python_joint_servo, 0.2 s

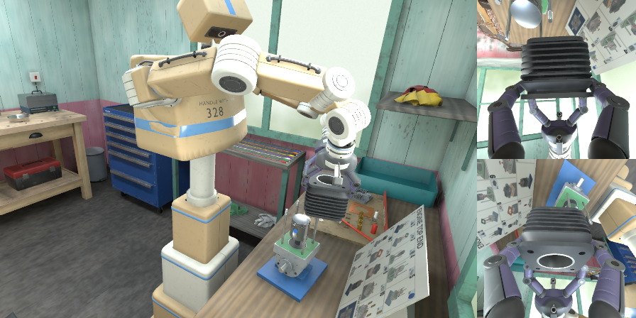R joints 108 6 -127 54 -49 54 -41, 500 -104 1190, -11 41 -91, -97 -26 0, 98, tips 0 -58 147, 0 57 147. L joints 70 17 -63 81 -57 -6 -25, 485 -47 1188, 20 -75 -63, 97 26 0, 98, tips 0 57 147, 0 -57 147. Torso joints 707. Base. Camera 610 -799 1519, -46 81 -36, 86 51 6
right.servo_j([1.892, 0.111, -2.217, 0.950, -0.849, 0.939, -0.717])
right.gripper.move(0.098)
right.move_thumb(0.000, -0.058, 0.147)
right.move_index(0.000, 0.057, 0.147)
left.servo_j([1.219, 0.288, -1.099, 1.420, -1.001, -0.096, -0.430])
left.gripper.move(0.098)
left.move_thumb(0.000, 0.057, 0.147)
left.move_index(0.000, -0.057, 0.147)
torso.move(0.707)
base.move(0.000, 0.000, 0.000)

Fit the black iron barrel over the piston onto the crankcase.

right.servo_j([1.895, 0.101, -2.216, 0.944, -0.851, 0.942, -0.708])
right.gripper.move(0.083)
right.move_thumb(0.000, -0.032, 0.146)
right.move_index(0.000, 0.015, 0.143)
left.servo_j([1.218, 0.302, -1.094, 1.432, -1.004, -0.091, -0.428])
left.gripper.move(0.082)
left.move_thumb(0.000, 0.032, 0.147)
left.move_index(0.000, -0.016, 0.143)
base.move(0.000, -0.027, -0.010)
